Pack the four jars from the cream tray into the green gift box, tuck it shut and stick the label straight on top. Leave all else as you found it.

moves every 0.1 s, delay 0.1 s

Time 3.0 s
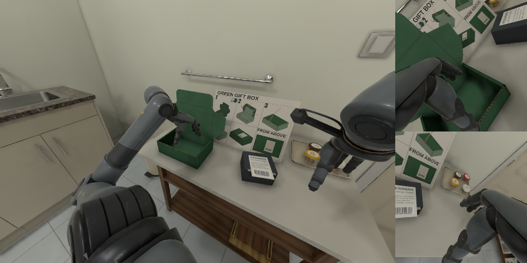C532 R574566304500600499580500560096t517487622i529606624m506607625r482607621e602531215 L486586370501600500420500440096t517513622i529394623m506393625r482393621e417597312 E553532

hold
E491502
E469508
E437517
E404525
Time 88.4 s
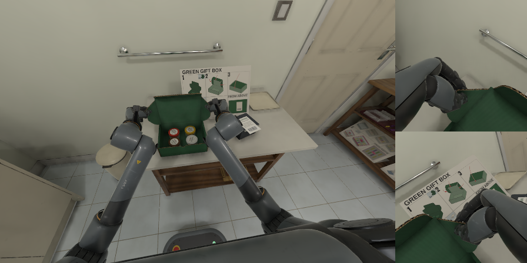C548 R509596375435542563569500572000t517540622i524554624m506554624r487542557e561624261 L441597366544542579588500452000t517459622i524446624m506445624r486458557e423623241 E492548

R488503489498504498500t502518492i499490496m500490495e507498506 L515502492497497501500t504482493i499510496m500511495
R486504487497504498500t502515494i499491497m500492496e499499503 L518503491497496501500t503485494i499508497m500509496
R486506487497503498500t501514495i499492497m500494497e492501499 L519503492497497502500t503486495i499507497m500507496
R486508485498502498500t501512495i499493497e493502494 L517506490498498501500t502487495i499507498m500505497
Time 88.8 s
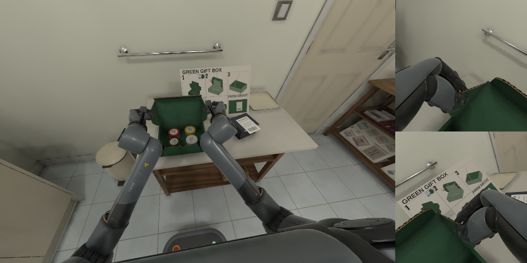C548 R505597370441545567575500566000t518539623i524555625m506553624r486543556e561624261 L446598362537546581591500458000t518461623i524446624m506447623r486457556e428624240 E492548

R487512483t500512496m500495498e498503488 L515508488t502488496i499507498m500504498e499502491
R491516482500499501500t500511496i499492497e503504482 L513512486501501499500t501488496i499507498m500503498e494501484
R494519482501498502500t499510497m500494497 L510516485502502499500t501489496
R496521484502496503500i499491498 L508519486504503498500i499508497
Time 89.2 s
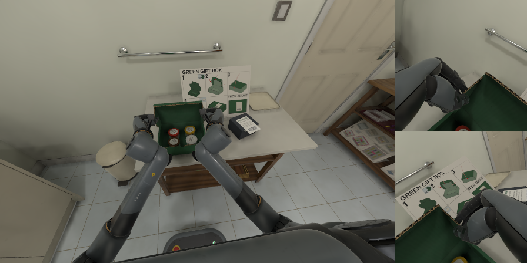C548 R504601363442543569577499564002t518538623i524557625m506555625r486543556e562626254 L450602355535544583592501460001t518462623i524444625m506446624r486457556e428625233 E492548

R497523486504496505500 L506520488506504497500t501489496m500504498
R498525488505495505500t500511496i499491497m500494497e508501467 L506522489506505496500
R498526489504494505500 L505524490506506496500
R497527491504494505500 L505525492506506496500i499508497
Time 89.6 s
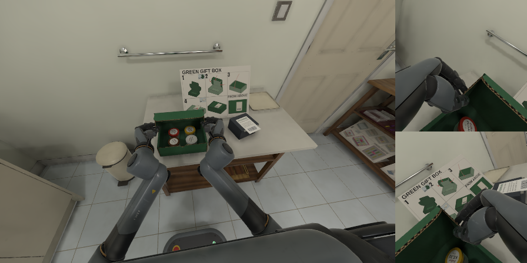C548 R505609357437533570574499567004t516537623i524557625m506556625r486543556e566626241 L450609350540533585590501457002t517463623i524443625m506445624r486457556e427625220 E492548

R498527493504495506500 L505525493506506496500m500504498
R499527493504494506500t502512497 L505525494505506496500m500505498e501496479
R498526494503494505500 L504525494504506497500e502497483
R498518497 L504517497502505498500e501498490
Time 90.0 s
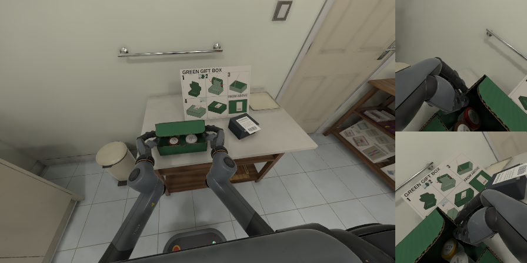C548 R505618354431523569571500571006t515534624i524557625m506557625r486543556e567625230 L451618346546523586588501453004t516464624i524443625m506443625r486457556e429624210 E492548

R497509499500497501500 Le499499498
Rt504515496 L504504502
hold
Rt503511497i499494499m500494498 Lt504488497i499507498
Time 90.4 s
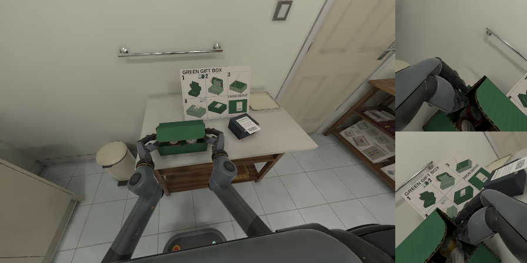C548 R506619353431521569570499571007t515534624i524557625m506557625r486543556e567625229 L451620346546522586588501452004t516464624i524443625m506443625r486457556e430624208 E492548

Rt501504499i500498499m500498499 Lt504490497m500505498
Rt500499500i500501500m500501500 Li499506498m500504498
Rt499499500 L504502502t503491497
Rt499498500i500501500m500502500 Lt502492498m500503499r500501501
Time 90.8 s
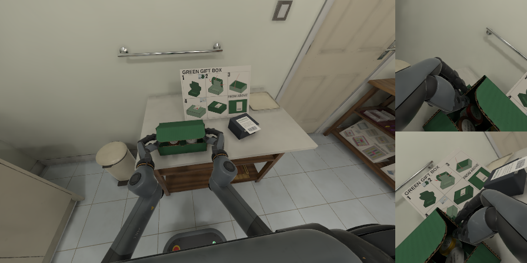C548 R505619353430522568570500571010t516532624i525559625m506558625r486543556e567625229 L451620346547522586588500452005t518465624i524443625m506443625r486457556e430624208 E492548

Rt500498500i500502500m500503500 Li499505498
R498502501t500495499i501505499m500506499r500499502
Rt501495499i501508499m500507499r500499505 Lt501492498r500500501
Ri501507499m500505500r500499505 Lt501493498
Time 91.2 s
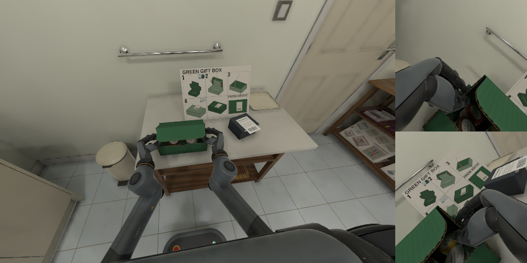C548 R505620353430522568569500572020t515528624i525564625m506564624r487542558e567625229 L451620346547522585588500452005t518465624i524443625m506443625r486458557e430624208 E492548

Rt501499500i501505499r500499505 Lr500500502
R500501498t501498500i500505500m500503500r500499505
R502501489t501497500i500503501m500504500r500499504
R506501480i500501501r500499503e508494481 Lr500501500
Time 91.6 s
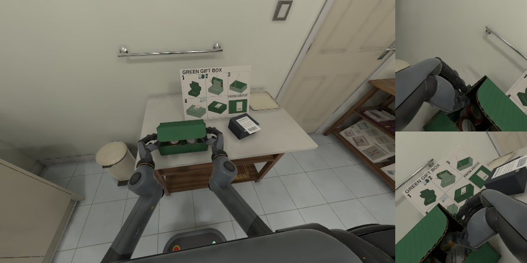C548 R505620351429522567569500572028t517525624i526571624m506568625r487541565e568624227 L452620346548523585587500451005t518465624i524443624m506443625r487458559e430624208 E492548

R518500479i500499500
R529498485500500499500t500497500i500501500m500502500
R535492498500498496500t500492500i501507500m500508500e531489496
R534484512499497493500t500487500i501512500m500513500e543488516
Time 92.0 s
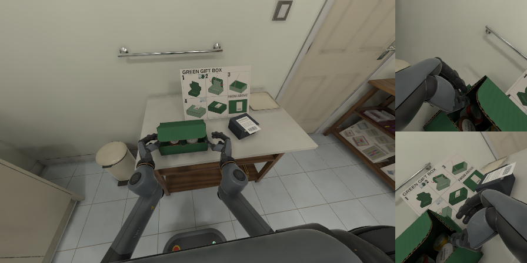C548 R516619345429524567568498573036t517521624i526573625m506573625r487540566e577620220 L452620346548523585587500451005t518465624i524443625m506443625r487459559e429624209 E492548

R525473525499496489500t500488500i501512500m500512500e550486541
R515466532498494485500
R507464531498494483500i500503500
R502464526498494482500
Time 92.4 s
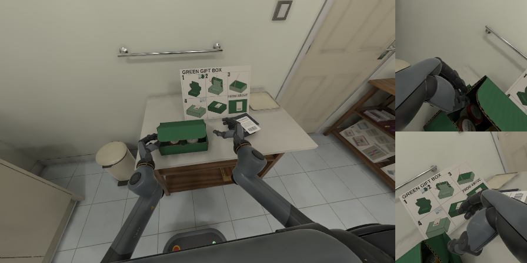C548 R524606357431540560560487579059t517509624i527585625m506584625r487540566e597612242 L452620346548523585587500451005t518465624i524443624m506443625r487459559e429624208 E492548

R496464520498494482500e527468554
R491465515498494483500e520467551
R487468510498494483500e512470547
R482470505498494483500e505472545
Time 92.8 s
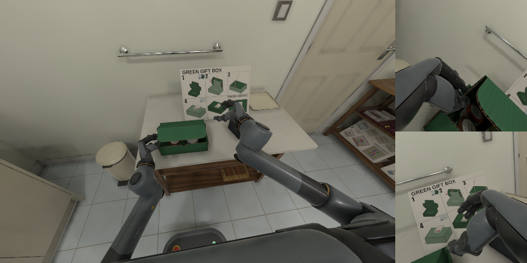C548 R520592363439559553547474584059t517509624i527585625m506585625r487540566e606598264 L452620346548523585587500451005t518465624i524443624m506443625r487459559e429624208 E492548

R478472501498494483500
R476475498498493483500
R473478494498493483500
R470482491498493483500
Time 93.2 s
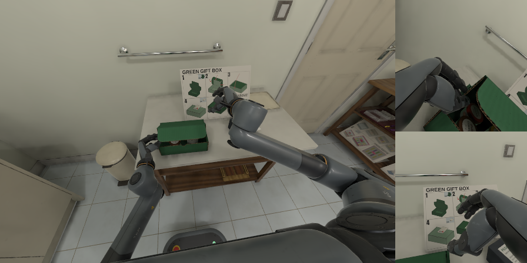C548 R511582362452575546531466589059t517509624i527585625m506585625r487540566e603588283 L452620346548523585587500451005t518465624i524443624m506443625r487459559e429624208 E492548

R467487488498494483500
R466492486498494483500e474485537
R465498484497493483500e471486534
R465504483497493483500e468489530
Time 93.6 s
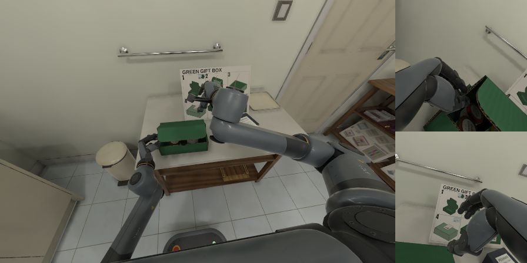C548 R497579356469586540513463592059t517509624i527585625m506585625r487540566e591582299 L452620346548523585587500451005t518465624i524443624m506443625r487459559e429624208 E492548

R464511482498493483500e465493526
R464518481498493484500e464495522
R465525480498494484500
R469528482498494484500
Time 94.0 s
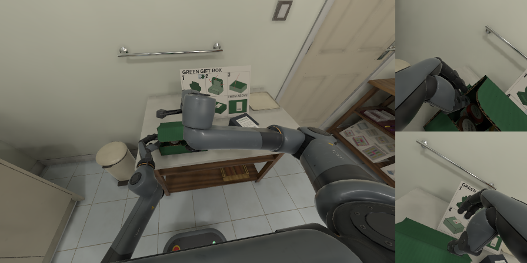C548 R482587347489593535495464593059t517509624i527585625m506585625r487540566e576580309 L452620346548523585587500451005t518465624i524443624m506443625r487459559e429624208 E492548

R481519489499496490500
R494507496
L501500500500500500500
hold
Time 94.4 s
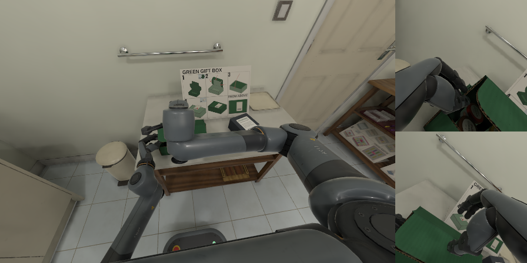C548 R478592344496594534488465593059t517509624i527585625m506585625r487540566e570580310 L452620346548523585587500451005t518465624i524443624m506443625r487459559e430624208 E492548

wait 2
Lt500492498i500504499m500502499r500500501
hold
R500501499
hold
R500500500
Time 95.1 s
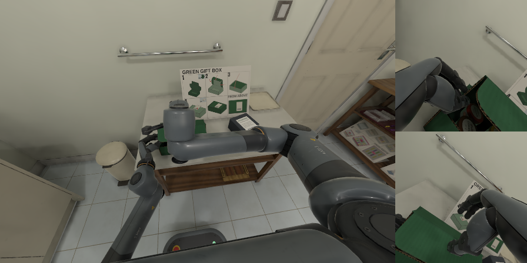C548 R478592344496594534488466593059t517509624i527585625m506585625r487540566e570581310 L452620346548523585587500451005t518465624i524443625m506443625r487458560e430624208 E492548

hold
hold
R502511501497500500500
R504522502494500499500
R504524504492499499500
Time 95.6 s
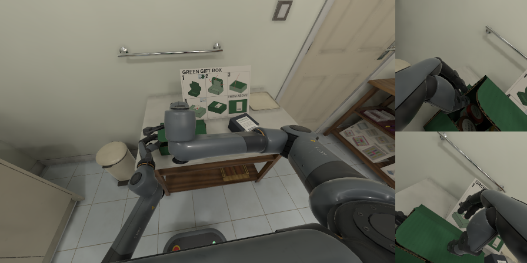C548 R478597344496595530488470595059t517509624i527585625m506585625r487540566e571582309 L452620346548523585587500451005t518465624i524443625m506443625r487458560e430624208 E492548

R503521506492499499500e505503497
R501518508495500499500e503501499 L500501500
R500514508 Lt500494498i500503499m500502499
R500508506 Lt500498500i500501500m500501500
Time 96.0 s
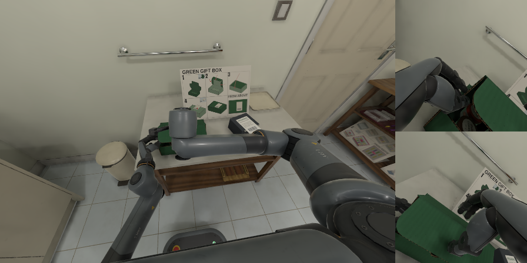C548 R479605347497597522487478597060t517508624i527585625m506585625r487540566e573583308 L452620346548523585587500451005t517465624i524443625m506443625r487458560e430624208 E492548

R500503502 Lt500501500i500499500m500499500
Lt500501500i500499500m500498500
Rt500502500 Lt500502500i500498500m500497500
Lt500502500i500497500m500497500
Lt500505500i501494500m500494500r500500501
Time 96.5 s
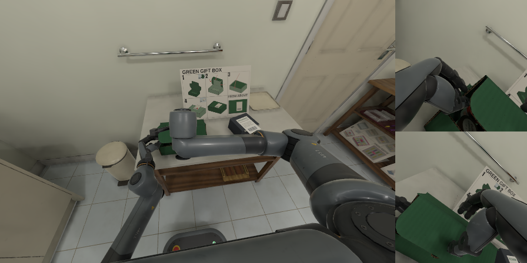C548 R479605348497597522487477597060t517508623i527585625m506585625r487540566e573584308 L452620346548523585587500451011t517468624i525440625m506440625r487458560e430624208 E492548

Rt500502500 Lt500505499i501493500m500493500r500501504
Lm500495500r500501505
Rt500503500 Li500498500r500501505
L500500499i500499500m500499500
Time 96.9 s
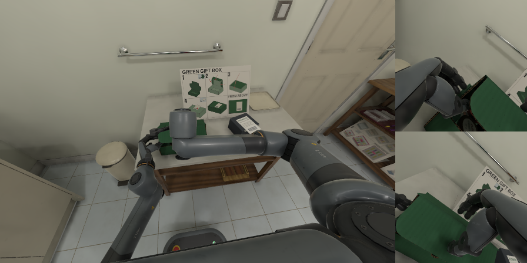C548 R479605348497597522487477597060t517508623i527585625m506585625r487540566e573584308 L452620346548523585587500451022t517473623i525434625m506434625r487460565e429624208 E492548

L501500489t500504500i500496500m500496500
L499501479r500500501e499493478
L488501475
L476500478500501500500i500498500m500498500e493489473
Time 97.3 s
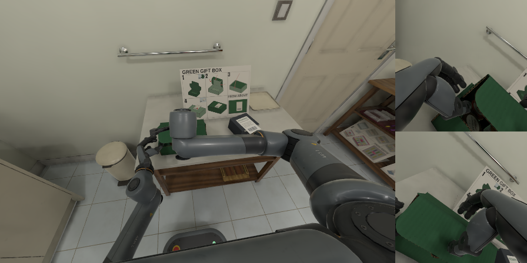C548 R479605348497597522487477597059t517509623i527585625m506585625r487540566e572584308 L450620338548523585587500451029t517476623i526430625m506430625r487460567e428621200 E492548

L472498487501504504500t500502500i500498500m500498500
L473496496501508508500m500498500
L481495506501511511500
L490494513501512513500
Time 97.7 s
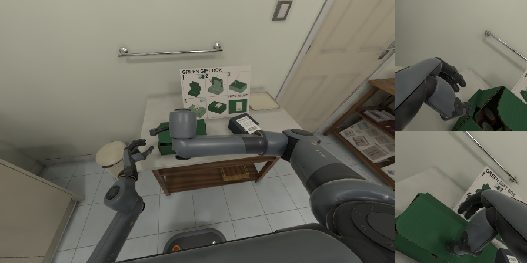C548 R479605348497597523487477597059t517509623i527585625m506585625r487540566e573584308 L440619335554527579581510442033t517478623i526428625m506428625r487460567e417616197 E492548

Rt500502501 L494495516501512513500
L496495517502513513500
L496494517502513513500
Rt500502500 L497493518501512513500
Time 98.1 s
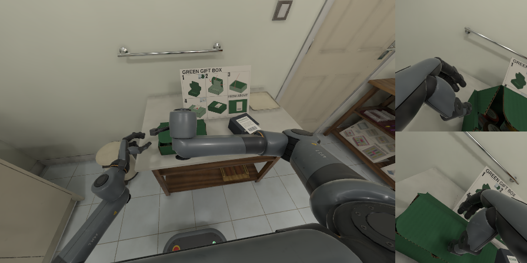C548 R479605348497597523487477597059t517509624i527585625m506585625r487540566e573584308 L438617342562537569564526428033t517478623i526428625m506428625r487460567e400611207 E492548

L498493519501512513500
L499493520501513514500
L500493520501513514500
L500493520501513513500
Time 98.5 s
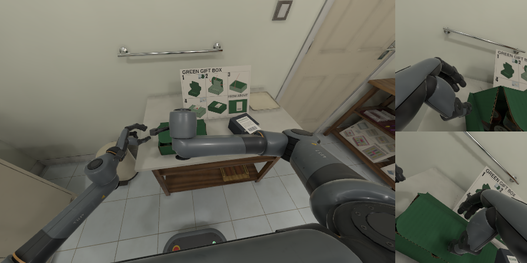C548 R479605348497597523487477597059t517509624i527585625m506585625r487540566e573584308 L438614351565549557542539418033t517478623i526428625m506428625r487460567e386601220 E492548

Rt500501499 L501493520501513513500
L502493520502512513500
L503493521502512513500
L504494521501513514500
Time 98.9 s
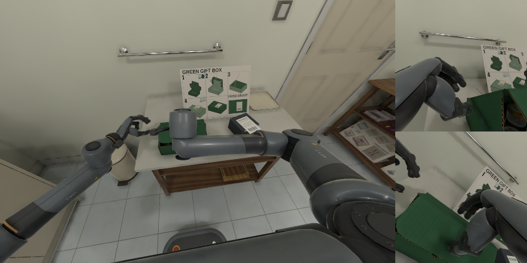C548 R479605348497597523487477597059t517509623i527585625m506585625r487540566e573584308 L439611359565561546518547414033t517478623i526428625m506428625r487460567e380591234 E492548

L504494521501513514500
L505494520501512513500e499483532
L507495520501512513500e502486531
L508496520501513513500e504485532
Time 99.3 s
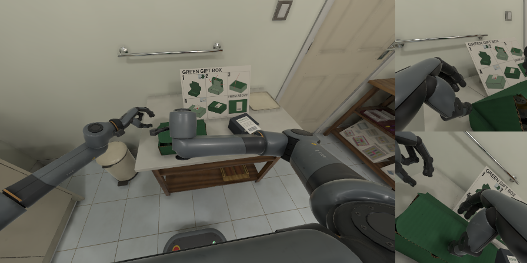C548 R479605348497597523487477597059t517509623i527585625m506585625r487540566e573584308 L441609368559573536491550414033t517478623i526428625m506428625r487460567e378583249 E492548

Rt500501501 L509497519501513513500e506486532
L510497519501513514500
L512498518502512514500
Rt501501500 L513499518502512513500
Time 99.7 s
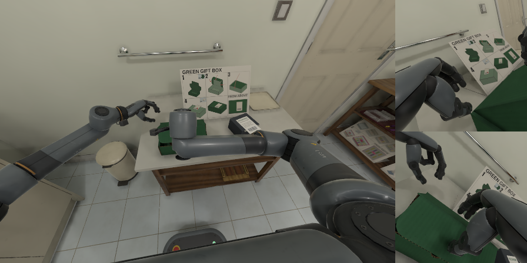C548 R479605348497597523487477597059t517509624i527585625m506585625r487540566e573584308 L445609376549583527464547419033t517478623i526428625m506428625r487460567e382577263 E492548

L514501517501513513500
L515501516501513514500
L517503514502512514500
L518504513502512513500
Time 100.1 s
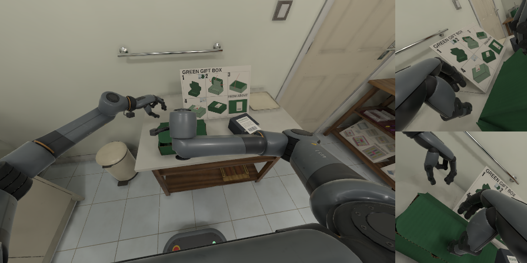C548 R479605348497597523487477597059t517509624i527585625m506585625r487540566e573584308 L451610383535591520441539430033t517478623i526428625m506428625r487460567e389573276 E492548

Rt500501500 L519506512501513513500
L520507511501513513500
L522509510502512513500
L524511508502512514500
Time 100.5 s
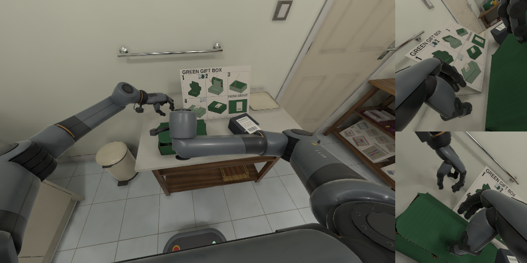C548 R479605348497597522487477597059t517509624i527585625m506585625r487540566e573584308 L460613388520596517422526444033t517478623i526428625m506428625r487460567e400570287 E492548

L525513506502512514500
L526515505502512513500
L527517503501513513500
L526516502501512513500
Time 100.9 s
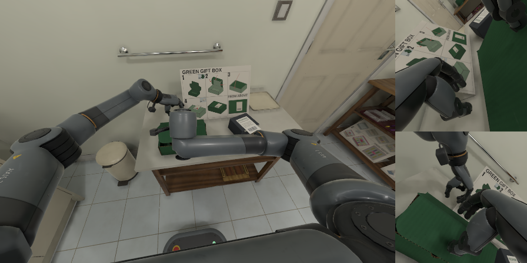C548 R479605348497597523487477597059t517509624i527585625m506585625r487540566e573584308 L471620390504599517408510461033t517478623i526428625m506428625r487460567e413568295 E492548

L517509501501507508500
L506503500
hold
hold
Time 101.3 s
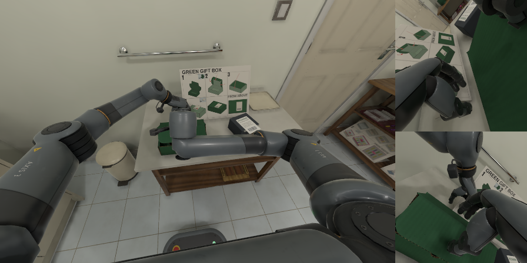C548 R479605348497597522487477597059t517509624i527585625m506585625r487540566e573584308 L475623390498598517406503467033t517478623i526428625m506428625r487460567e418567298 E492548

hold
hold
L500509497
R500501501 L500518494
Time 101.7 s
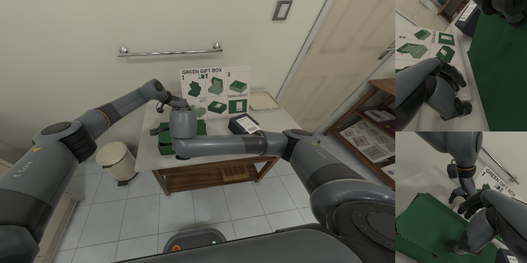C548 R479605348497597522487477597059t517509624i527585625m506585625r487540566e572584308 L475624390498598517406504467033t517478623i526428625m506428625r487460567e418568297 E492548

R499505504503500501500 L500517492
R499510508505500501500 L501509492
R500512509502500500500 L501504495
R499513510497500500500 Lt500501500
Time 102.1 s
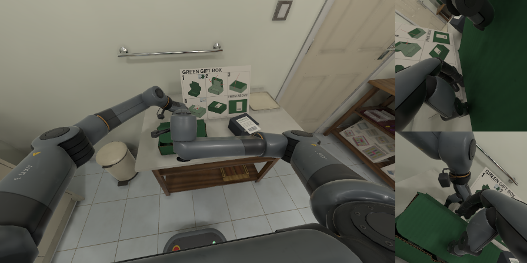C548 R479608350497597526487474596060t517508624i527585625m506585625r487540566e573585308 L475629387498598518406504467033t516478623i526428625m506428625r487460567e415570296 E492548

R499512511494500499500
R499511510493500499500t500503500
R499507507
R500503503499500500500t500505500 Lt502501501
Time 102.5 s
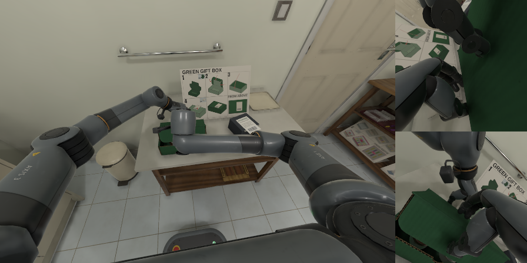C548 R478612353498598517487483598063t517506623i527585625m506585625r487540566e572585308 L475629387498598517406504467033t516478623i526428625m506428625r487460567e416570296 E492548

Rt500506500
hold
R500502502t500507500 Lt503501500
R500506502504500500500
R501510501507500501500t501507500 Lt503500500
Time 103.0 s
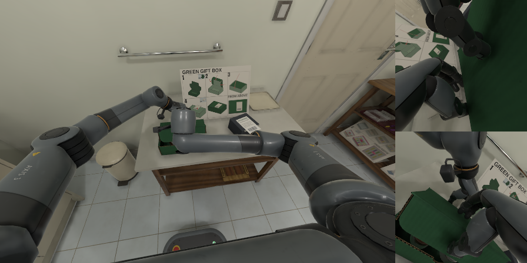C548 R478613353498598518487482598061t516507623i527585625m506585625r487540566e572585308 L475629387498598517406504467034t516479624i526428625m506428625r487460567e416570296 E492548

R501513499509500501500t501507500
R501513497510500501500t501507500
R501513497510500501500 Lt503501500
R501513496508500501500t501504501i500502500m500503500e504504496
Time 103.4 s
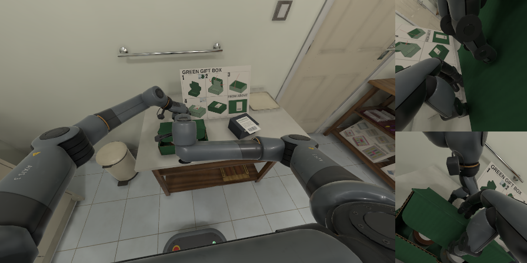C548 R478617353496595530487470594060t517509623i527585625m506585625r487540566e574589305 L475629387498598517406504467034t516479624i526428625m506428625r487460567e416570296 E492548

R501509492498500500500t501501501i500505500m500505500 Lt504500500
R502506488488500499500t501500501i501505500m500505500 L500502499500500500500
R502509487487500498500t500500501i500503500m500502500
R501513489491500499500 L500501499
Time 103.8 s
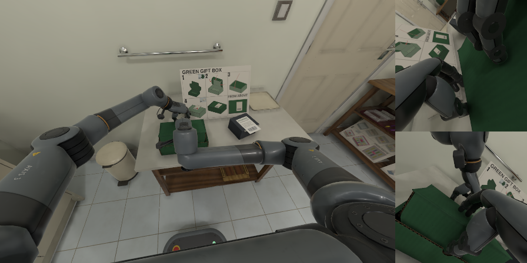C548 R479620348497597524487475596068t517508624i528591625m506592625r487540566e574589304 L475629386498598517406504467034t518479624i526428625m506428625r487460567e416570296 E492548

R500515492t500497500m500498500 Lt501500500
R500513495500500500500t500497499i500499500m500496500 L500498501
R501495496i500498500m500495500 L500489504t499500500
R502477497499498500500i500497500m500496500e504490505 L499478505t498500500
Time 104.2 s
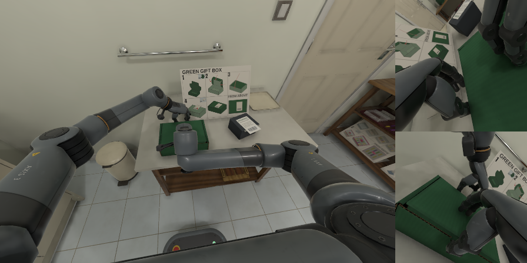C548 R480625345497598520487479597070t517505624i528591625m506593624r487540566e575591303 L475629387498598517406503467034t519479624i526428625m506428625r487460567e416569296 E492548

R509471508499493501500t500505500i499492500m500494500e517482504 L496467497499500500500
R518476519499488502500t500511500i499488500m500490500e531479497 L491463487498501500500t498500500
R524483526499485504500t500511500i499488500m500488500e539478490 L479473477494504500500
R527488529500483505500t500510500i499488500m500488500 L467486471491506499500
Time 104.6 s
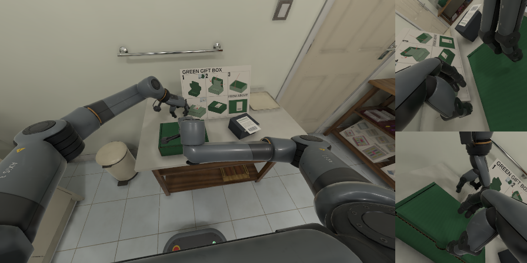C548 R485615350493598518475481595053t517512624i527580625m506583625r487540566e586582302 L472615384498599515405503468034t517479624i526428625m506428625r487460567e408562294 E492548

R529493528501482505500t500509500i499489500m500488500 L460494468489507499500
R530496525501482506500t500509500i500495500m500493500 L462496470489507499500
R534499521502483508500t500504500i500496500m500495500 L477498481493504499500
R538501519504484509500t500503500m500497500 L492500493
